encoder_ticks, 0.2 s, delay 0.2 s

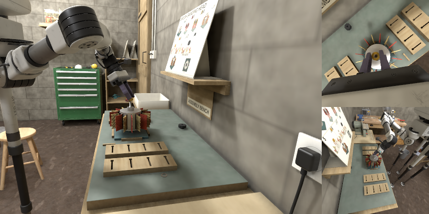R joints 41 111 -84 135 -100 95 118, 641 114 209, 50 -22 -84, -40 -92 0, 23. Torso joints 616. Base. Camera 632 -762 377, 17 96 -24, 99 -16 3
2520,3310,1097,3581,914,3130,3386,23,616,0,0,2048

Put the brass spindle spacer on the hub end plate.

2518,3305,1083,3586,901,3125,3392,0,616,0,0,2048
